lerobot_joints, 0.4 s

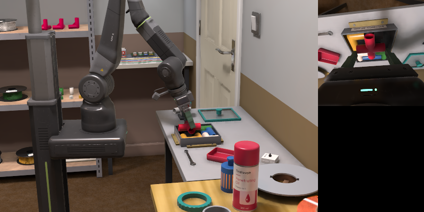R joints 15 25 114 19 23 -37, 430 -134 74, 35 4 -94, -11 99 0, 85. Torso joints 459. Base. Camera 285 -1876 654, 1 96 -28, 100 -2 -2
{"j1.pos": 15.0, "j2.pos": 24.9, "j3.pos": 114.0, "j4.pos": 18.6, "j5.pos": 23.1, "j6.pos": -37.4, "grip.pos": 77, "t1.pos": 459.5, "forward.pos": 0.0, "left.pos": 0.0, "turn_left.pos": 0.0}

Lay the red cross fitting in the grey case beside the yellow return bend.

{"j1.pos": 15.4, "j2.pos": 27.8, "j3.pos": 114.3, "j4.pos": 22.0, "j5.pos": 20.3, "j6.pos": -41.7, "grip.pos": 68, "t1.pos": 459.5, "forward.pos": 0.0, "left.pos": -0.1, "turn_left.pos": 0.0}
